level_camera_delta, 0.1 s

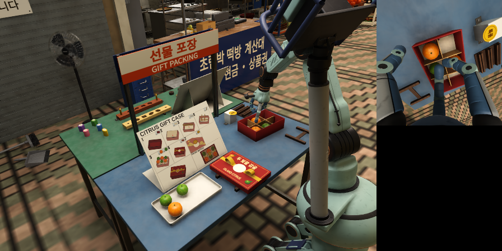R 316 727 1284, -15 98 15, 26 -10 96, 56, tips 0 -78 146, 17 5 147, 10 -6 127. Base. Camera 877, -5 52 85, 100 9 0

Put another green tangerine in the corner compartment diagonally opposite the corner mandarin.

R464495465504477498501t500500500i500500500m500500500 B500500500
